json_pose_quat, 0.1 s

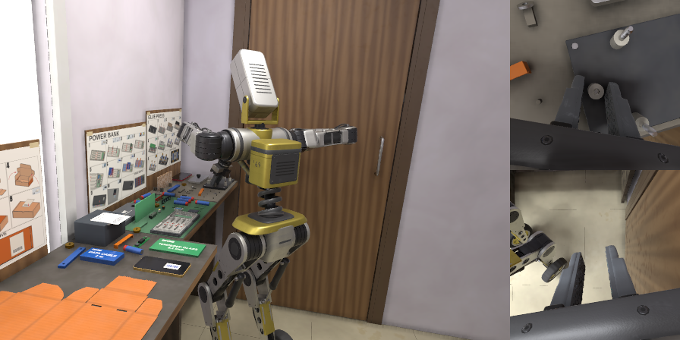R 324 -354 125, 25 35 -90, 81 -58 0, 25. L 488 -86 31, 42 11 -90, 26 -96 0, 25. Base. Camera -975 825 515, 76 -61 -23, -61 -79 7
{"right": {"position": [0.324, -0.354, 0.125], "rotation": [0.102, -0.867, -0.446, -0.199], "gripper": 0.025}, "left": {"position": [0.488, -0.086, 0.031], "rotation": [0.029, -0.966, -0.130, -0.221], "gripper": 0.025}, "base": [0.000, 0.000, 0.000]}

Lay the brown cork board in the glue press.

{"left": {"position": [0.487, -0.086, 0.037]}}
